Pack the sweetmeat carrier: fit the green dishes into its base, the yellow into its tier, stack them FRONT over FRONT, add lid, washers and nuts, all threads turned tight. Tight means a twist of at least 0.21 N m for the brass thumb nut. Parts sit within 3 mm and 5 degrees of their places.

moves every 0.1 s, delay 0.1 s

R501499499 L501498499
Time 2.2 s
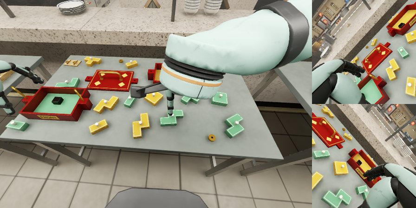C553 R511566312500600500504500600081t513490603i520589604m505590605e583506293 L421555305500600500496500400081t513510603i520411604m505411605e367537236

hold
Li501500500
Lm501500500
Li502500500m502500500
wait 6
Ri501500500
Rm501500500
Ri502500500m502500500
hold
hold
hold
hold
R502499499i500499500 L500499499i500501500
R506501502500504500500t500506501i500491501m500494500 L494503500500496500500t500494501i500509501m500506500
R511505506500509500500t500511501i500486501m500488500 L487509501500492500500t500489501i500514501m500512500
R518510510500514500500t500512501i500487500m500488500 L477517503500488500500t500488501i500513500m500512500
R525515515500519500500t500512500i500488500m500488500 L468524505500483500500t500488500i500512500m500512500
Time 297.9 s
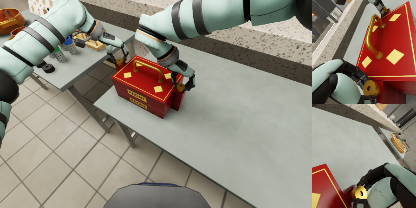C557 R523582330499600500596501470021t513522604i520555605m506556605e552507295 L462582367500600501403500477020t513479604i520445606m505448605e408550299

R501498498500506500500t503527490i498487496m499487495 L501498498500506500500
R501498497500507500500t503525491i498488496m499488495 L501498498500506500500t501480493i498512496
R501498497500507500500t504527490i498487496m499487495 L501498498500507500500t500477493i498514496m500510496
R501498497500506500500 L501498498500507501500t500475491i498516495m500511495
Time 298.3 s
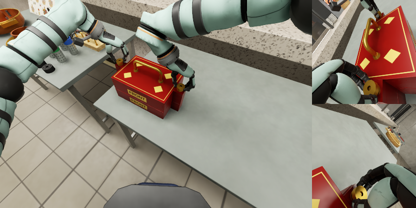C557 R523582330500600500592500460021t511522604i521554605m505556605e552508295 L462582367500600500401500488020t515479604i520444605m505449604e412550301

R501498497500506500500 L501498497500506501500t500474490
R501498497500507500500t506527490m499486494 L501498497500506500500t499474490i498516494
R501498497500507500500 L501498497500507500500
R501498497500507500500 L501498497500507500500
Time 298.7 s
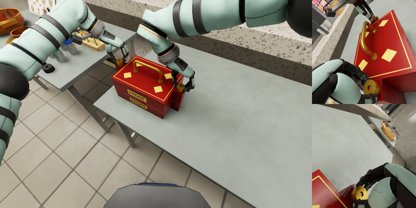C557 R523582330500600500588500453020t509522604i521553605m506556605e552509296 L462582367500600500400500496019t515478604i520444606m505449604e414549301

R501498497500507500500 L501498497501507500500
R501498496500507500500t509527489i497489496 L501498497501507500500
R500498496500506500500 L501498497500507500500t496474490m500508496
R500498496500507500500 L501498496500507501500
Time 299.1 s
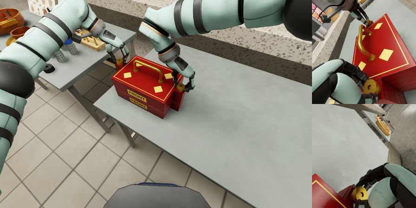C557 R523582330500600500583500444020t509522604i521552605m506556605e552510296 L462582367500600501400500506018t517478604i519444605m505450604e417549303

R500498496500507501500 L501498496500507501500
R500498496500507501500 L501498496500507500500
R500498496500507500500 L501497496500507500500t494474490i499517494m500507497
R500498496500507500500t510527490 L501497496500507500500
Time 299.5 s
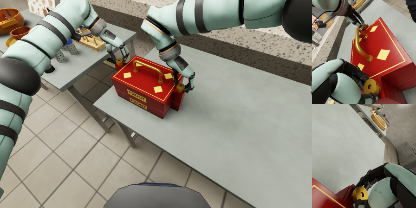C557 R523582330499600500577500436020t509522604i521552605m506557605e553511296 L462582367500600500401500517018t517478604i519444605m505451604e421548304

R500498496500507500500 L500498496501507500500
hold
Rt511527489 L500497495t493474490
hold
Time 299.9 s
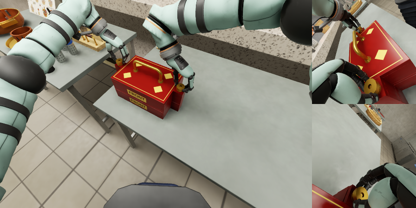C557 R523582330500600500572500431020t509522604i521552605m506557605e553512297 L462582368500600501403500523018t517478604i520444605m505451604e423547305

hold
R500498497500500500500 L500498496500500500500t492474489m500506497
hold
hold
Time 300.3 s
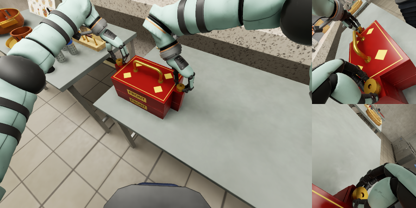C557 R523582330500600500573500431019t511522604i521552605m506557605e553512297 L462582368500600500402500522018t516478604i520444605m505451604e423547305

Lt492474490m500505498
Rt507517495i498494498m499490497 L499497495t502489497i498510497m500502499
Rt501503500i500499500m500498500 Lt507510504i500499500m500498501
R500498497t500499500i500501500m500501500 Lt507516505i500496500m500496501
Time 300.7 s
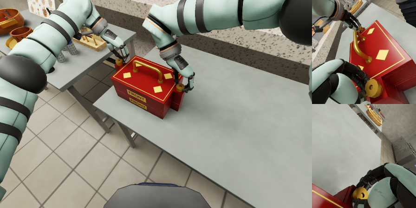C557 R523582330500600500573500432020t511522604i520552605m505557605e552511297 L463582368500600500403500523000t503462598i520447605m506454603e423547305

Rt500499500i500502500m500502500 Lt506515504i500496501m500496501
Rt501499500i500503500m500502500 Lt507511503i500496501m500496501
Rt501499500i500503500m500503500 Lt508507501i500497500m500496500
Rt501496500i500506500m500504500 Lt506507501i500494499m500489500
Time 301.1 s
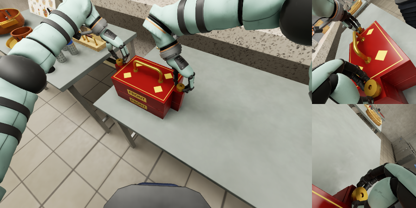C557 R524582330500600500572500431025t511519604i521555605m506559606e553512297 L463582368500600501403500523020t508478603i520441606m505449604e424547305

Rt501497500i500507500 Lt503504501i500496500m500488501
Rt501498500m500501499 Li500498500m500489501
Rt501500500i499502500 Li500501500m500497500
Rm500499500 Lm500501500
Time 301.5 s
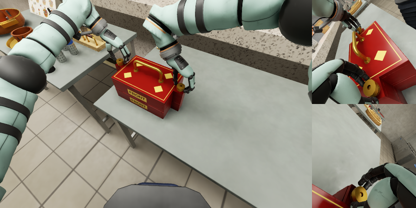C557 R524582330500600500572500431033t512517604i521562605m506562605e553512298 L462582368500600500403500523035t513484604i520437605m505436605e424547306

hold
hold
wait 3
L501498497500501500500
hold
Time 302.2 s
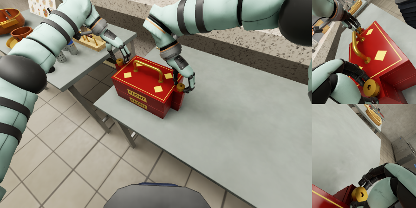C557 R524582330500600500572500431032t512517604i520562605m506561605e553512298 L462582368500600500403500524033t513484604i520438605m505438605e424547306

hold
Rt500499500i500501500m500501500 Lm500499500
R501499497 L500498497
R500499497500501500500
R500498497 L501498497
